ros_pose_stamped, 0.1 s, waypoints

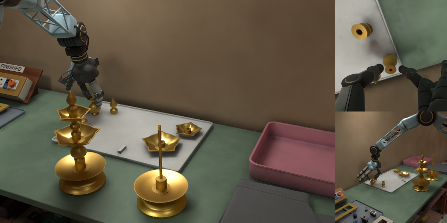R 743 577 75, 23 8 -97, -4 100 7, 39, tips 0 -32 176, 30 125 157, 0 30 178, -30 125 157. Base. Camera 47 -746 780, 55 69 -46, 78 -63 -2
pose: {position: {x: 0.7428, y: 0.5770, z: 0.0750}, orientation: {x: -0.018, y: 0.992, z: 0.039, w: 0.118}}
gripper: {position: 0.0390}
thumb: {thumb_x: 0.0000, thumb_y: -0.0320, thumb_z: 0.1756}
index: {index_x: 0.0303, index_y: 0.1246, index_z: 0.1567}
middle: {middle_x: 0.0000, middle_y: 0.0303, middle_z: 0.1777}
ring: {ring_x: -0.0303, ring_y: 0.1248, ring_z: 0.1568}
base: {forward: 0.0000, left: 0.0000, turn_left: 0.000}

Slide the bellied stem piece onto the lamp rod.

pose: {position: {x: 0.7427, y: 0.5773, z: 0.0702}, orientation: {x: -0.018, y: 0.992, z: 0.037, w: 0.116}}
gripper: {position: 0.0346}
thumb: {thumb_x: 0.0000, thumb_y: -0.0296, thumb_z: 0.1756}
index: {index_x: 0.0303, index_y: 0.1240, index_z: 0.1574}
middle: {middle_x: 0.0000, middle_y: 0.0276, middle_z: 0.1777}
ring: {ring_x: -0.0303, ring_y: 0.1239, ring_z: 0.1577}
base: {forward: 0.0004, left: 0.0000, turn_left: 0.000}
